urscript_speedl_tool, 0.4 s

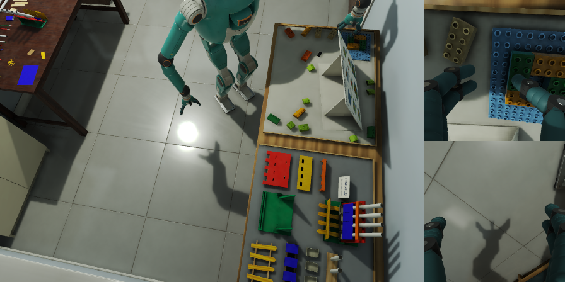R -358 1964 1142, -1 100 0, 84 1 54, 126, tips 0 -75 146, 12 74 147, -12 74 147. L 614 1461 1280, -9 100 1, 98 9 -19, 47, tips 0 32 146, 12 -33 147, -12 -31 146. Base. Camera 2304, -9 91 41, 99 10 0

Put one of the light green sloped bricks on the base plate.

speedl(in_tool([0.000, 0.000, 0.000, 0.00, 0.00, 0.00]), a=5) # right
rq_move(0) # right
set_thumb([0.000, 0.000, 0.000]) # right
set_index([0.000, 0.000, 0.000]) # right
set_middle([0.000, 0.000, 0.000]) # right
speedl(in_tool([-0.041, -0.121, -0.091, -0.03, 0.02, 0.26]), a=5) # left
rq_move(179) # left
set_thumb([0.000, -0.005, 0.001]) # left
set_index([0.000, 0.009, 0.000]) # left
set_middle([0.000, 0.007, 0.000]) # left
set_base([0.000, 0.000, 0.000])
